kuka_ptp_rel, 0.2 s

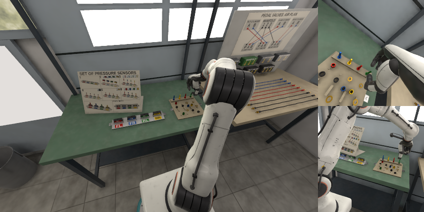R joints 38 23 89 20 48 -68, 643 -334 936, -1 1 -100, 100 -4 -1, 20, tips 23 35 155, 25 90 157, 9 61 105, -14 57 94, -30 56 84. Torso joints 422. Base. Camera 20 130 1492, 68 -21 -70, -30 -95 0

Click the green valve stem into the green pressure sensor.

PTP_REL {A1 0.90, A2 1.90, A3 -1.86, A4 0.53, A5 0.13, A6 -1.01}
GRIP(11.9)
SET_thumb({thumb_x 0.5, thumb_y 3.2, thumb_z 0.6})
